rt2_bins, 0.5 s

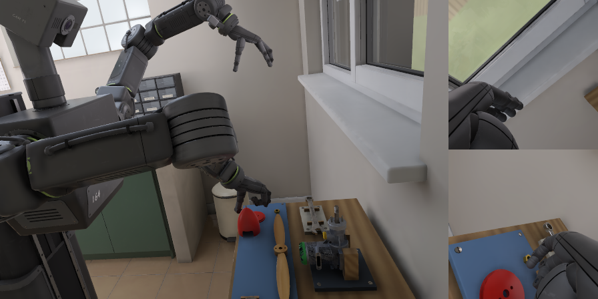R 434 124 27, 0 0 -100, 91 41 0, 37, tips 13 5 95, 13 74 96, 5 37 63, -8 34 56, -18 33 50. L 480 306 387, 0 0 -100, -100 0 0, 81, tips 13 10 103, 18 -89 104, 3 -90 105, -11 -90 102, -24 -88 86. Base. Camera 450 -599 448, -9 94 -31, 99 5 -15

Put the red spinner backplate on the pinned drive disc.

0 127 128 113 128 128 128 135 128 128 128 128 128 128 128 128 128 128 128 128 128 128 128 128 128 128 128 128 128 0 128 128 128 128 128 128 128 128 128 128 128 128 128 128 128 128 128 128
